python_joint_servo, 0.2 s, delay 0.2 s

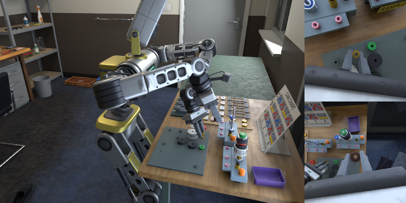R joints 131 67 -114 120 -86 72 38, 447 -252 280, 45 12 -88, 26 -96 0, 25. L joints 102 8 -126 119 -130 55 101, 375 -23 49, 42 -22 -88, -47 -88 0, 16. Torso joints 358. Base. Camera 472 -1044 703, -29 86 -43, 95 32 -2
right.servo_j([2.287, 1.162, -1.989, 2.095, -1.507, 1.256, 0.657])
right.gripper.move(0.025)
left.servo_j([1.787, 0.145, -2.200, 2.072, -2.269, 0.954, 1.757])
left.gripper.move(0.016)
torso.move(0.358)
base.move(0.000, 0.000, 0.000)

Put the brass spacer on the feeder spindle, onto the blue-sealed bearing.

right.gripper.move(0.013)
left.servo_j([2.042, 0.280, -2.124, 2.082, -1.911, 0.877, 1.464])
left.gripper.move(0.007)
